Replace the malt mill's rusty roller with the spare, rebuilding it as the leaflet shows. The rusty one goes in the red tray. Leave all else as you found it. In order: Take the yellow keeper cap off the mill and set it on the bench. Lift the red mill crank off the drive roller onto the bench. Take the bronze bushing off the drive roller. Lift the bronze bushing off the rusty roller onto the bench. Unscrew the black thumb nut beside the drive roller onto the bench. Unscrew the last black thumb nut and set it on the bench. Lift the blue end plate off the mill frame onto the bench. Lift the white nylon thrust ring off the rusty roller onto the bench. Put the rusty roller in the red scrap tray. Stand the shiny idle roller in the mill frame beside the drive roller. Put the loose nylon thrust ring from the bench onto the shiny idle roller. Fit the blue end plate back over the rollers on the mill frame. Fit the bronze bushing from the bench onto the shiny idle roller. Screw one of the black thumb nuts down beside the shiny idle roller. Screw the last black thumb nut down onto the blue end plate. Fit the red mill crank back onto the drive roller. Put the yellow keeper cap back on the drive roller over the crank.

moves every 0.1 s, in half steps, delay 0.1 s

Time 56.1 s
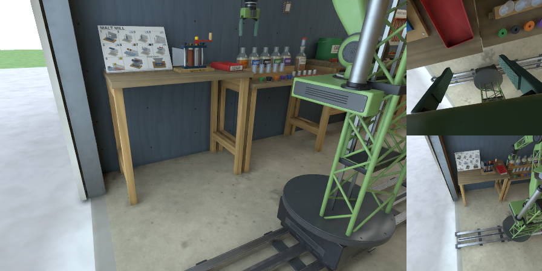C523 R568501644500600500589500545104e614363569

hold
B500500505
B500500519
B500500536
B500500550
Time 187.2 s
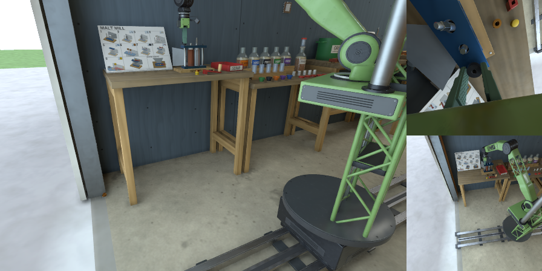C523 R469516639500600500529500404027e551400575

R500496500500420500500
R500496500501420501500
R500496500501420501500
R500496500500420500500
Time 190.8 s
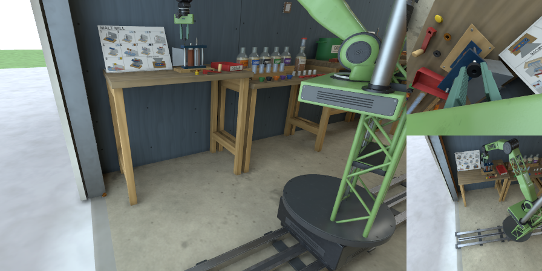C523 R469509638500600500401500516027e552398574

R507488478499536499500
R508496471500536500500
R511498468500536500500
R513500467500536500500
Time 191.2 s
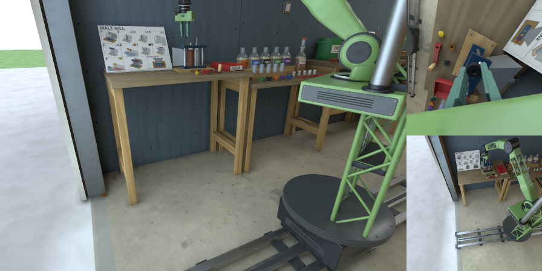C523 R471507633500600500410500543027e554395571

R511500465500536500500
R511498465500536500500
R511502468500536500500
R511504471499538499500
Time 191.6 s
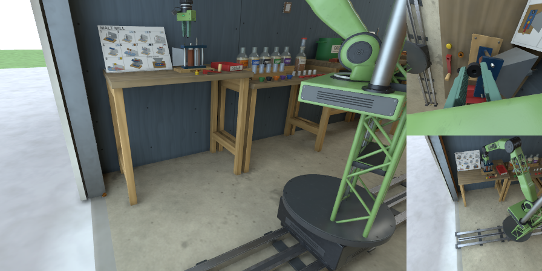C523 R473507626500600500425500566027e556390566

R510504472499538499500
R508508473500536500500
R508510476500536500500
R507512478500536500500
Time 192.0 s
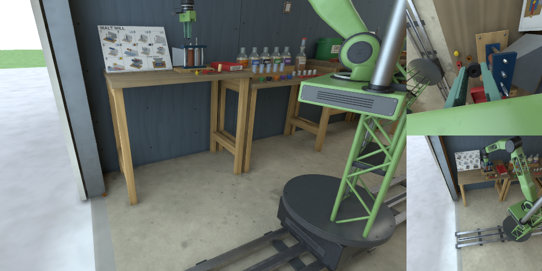C523 R475509620500600500447500585027e557387563

R506516480500536500500
R506518483500536500500
R505520487500536500500
R503522489500536500500
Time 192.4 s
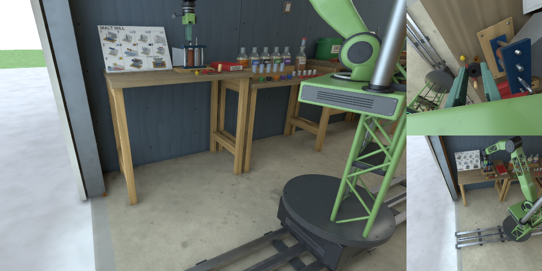C523 R477512616500600500473500596027e557386561

R502528490500536500500
R502530493500536500500
R502530496499536501500
R501532499499536501500
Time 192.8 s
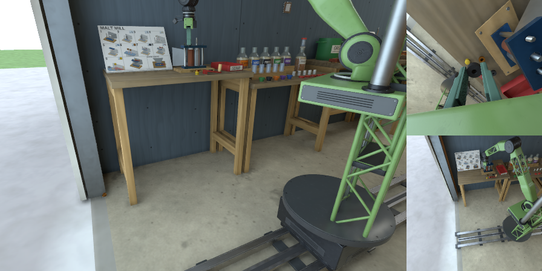C523 R477518614500600500501500600027e556387561

R501534499500536500500
R500534500500536500500
R500534500500536500500
R500536500500536500500
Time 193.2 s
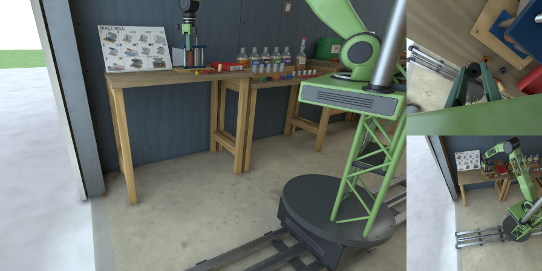C523 R477526613500600500529500596027e553390562

R500536500500536500500
R500534500500536500500
R500534500500536500500
R500536500500536500500
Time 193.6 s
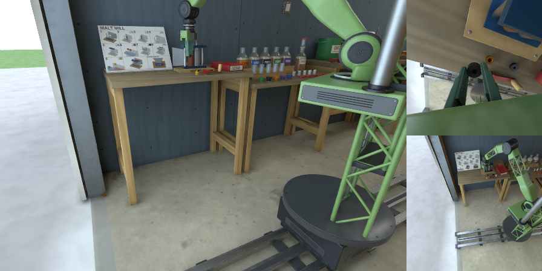C523 R477534613500600500555500584027e550394564

R500536500500538500500
R500534500500538500500
R500534500500536500500
R500536500500536500500
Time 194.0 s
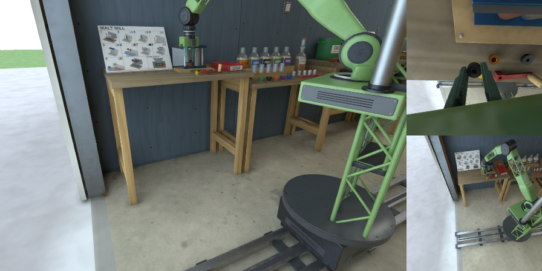C523 R477542613500600500577500564027e547398566

R500538500500534500500
R500542500500526500500
R500548500500516500500
R500544500
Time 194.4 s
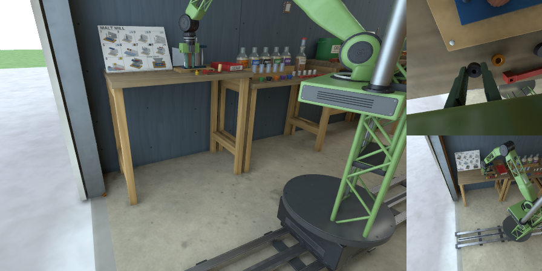C523 R477551613500600500589500545027e544402569

R500530500
R500514500
hold
hold
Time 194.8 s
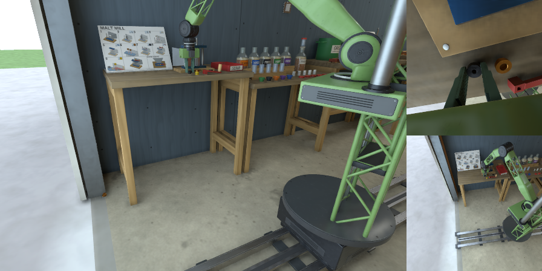C523 R477557613500600500590500544027e541406571

R500502500500500500510
R500502500500500500509
hold
hold
R500498500
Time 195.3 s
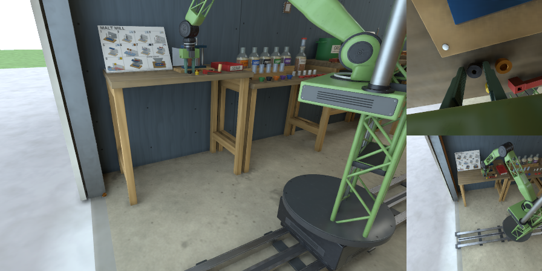C523 R477557613500600500590500544036e541407571

R500480500
R500456500500498500505
R500440500500488500500
R500434500500474500507
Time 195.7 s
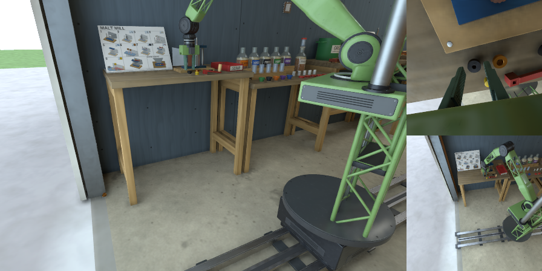C523 R477550613500600500589500546041e543404569

R500430500500466500500
R500428500500464500506
R500430500500464500500
R500430500500464500505
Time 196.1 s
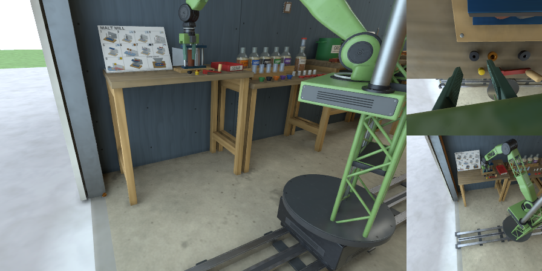C523 R477535613500600500574500567052e549396565

R501430501500464500500
R501434504500464500504
R501440510500466500500
R502444514500466500503
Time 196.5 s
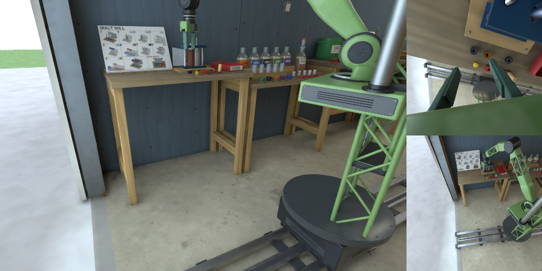C523 R478520614500600500553500585061e555389562

R505448520500464500500
R503452524500464500503
R505460528500464500500
R504462531500464500500
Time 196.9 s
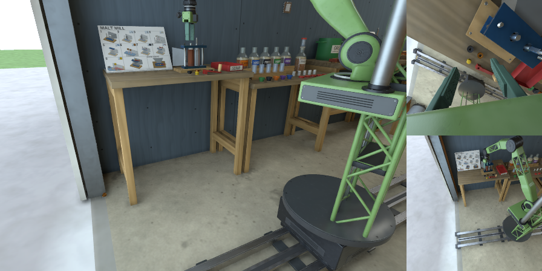C523 R478508619500600500527500596067e559385561

R506466538501464499500
R507474543501466499503
R508480547500466500500
R508482553500464500500
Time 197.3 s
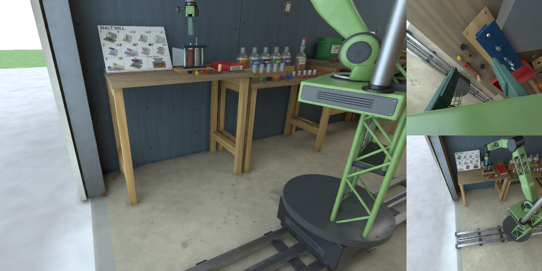C523 R480501627500600500500500600070e562385564

R510488558500464500500
R510494561500464500500
R511508556500464500500
R508522547500466500500
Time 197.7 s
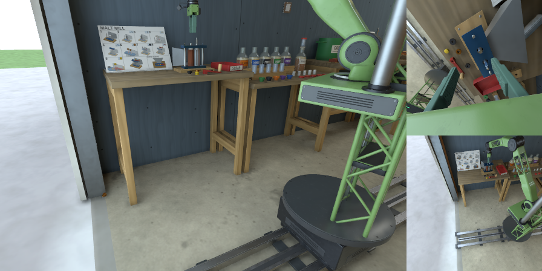C523 R482499640500600500472500596070e563388571

R503540527500474500500
R501560510500484500500
R500568500
R501566499
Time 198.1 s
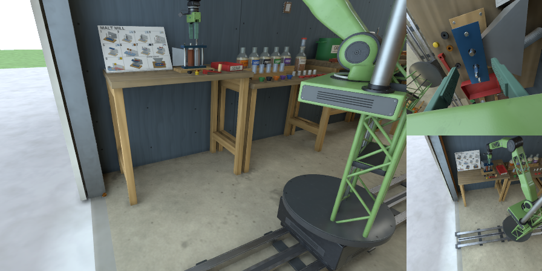C523 R483510645500600499456501590070e561393577

R500554500
R500538500
R500518500
hold
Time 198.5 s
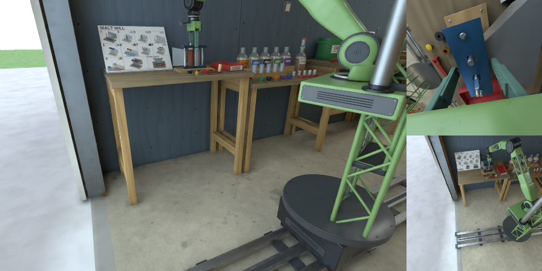C523 R483520645500600499456501590070e558397580

R500502500
hold
R500500500500500500460
R500500500500500500460
R500500500500500500460
